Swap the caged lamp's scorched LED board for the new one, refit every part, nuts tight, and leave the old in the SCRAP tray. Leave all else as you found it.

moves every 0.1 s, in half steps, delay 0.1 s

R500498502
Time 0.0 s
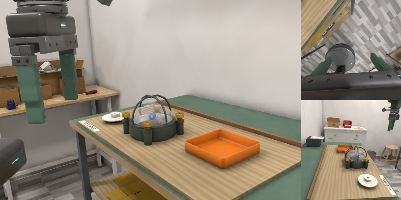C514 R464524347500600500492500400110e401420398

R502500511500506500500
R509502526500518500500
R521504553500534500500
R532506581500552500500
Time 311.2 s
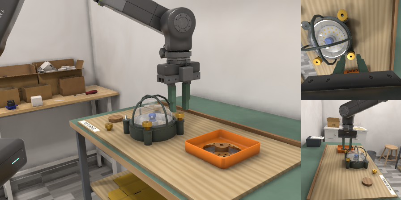C514 R517553435499600500576500565031e441442431

R498506500500390498500
R498510500500390500500
R498514498500396500469
R498510500500436500500
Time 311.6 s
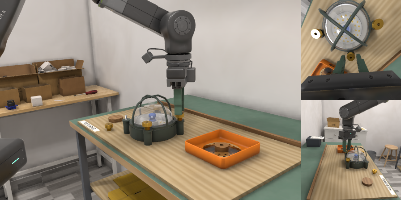C514 R517555435500600500505500600031e442443431

R498502500500478500500
hold
R498498500500508498500
R498498500500546498500
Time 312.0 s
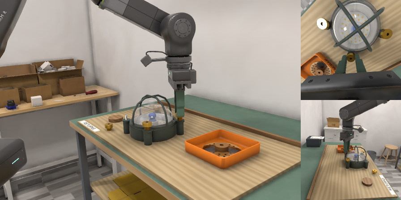C514 R517556435500600500497500600023e442443431

R498498500500588500500
R498498500500606500500
R498498500500610500500
R498498500500610500500
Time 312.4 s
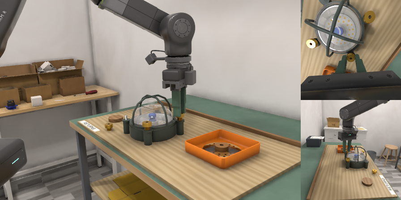C514 R517556435500600500565500576023e442443431

R498498500500610500500
R498498500500610500500
R498498500500612500500
R498498500500612500500
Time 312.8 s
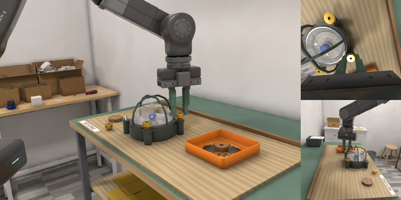C514 R517556435500600500600500503023e442443431

R498498500500610500500
R498498500500610500500
R498498500500612500500
R498498500500612500500
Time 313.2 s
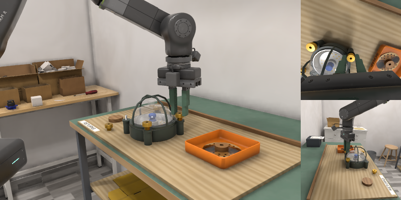C514 R517556435500600500569500428023e442443431

R496498499500610500500
R496498499500610500500
R496498499500610500500
R496498499500610500500
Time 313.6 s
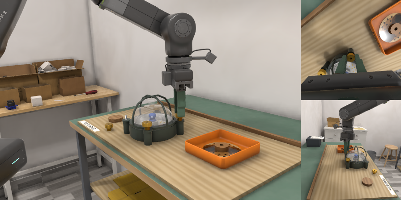C514 R517556435500600500493500400023e442443431

R496498499500602500510
R496498499500564500508
hold
R498498500500504500500
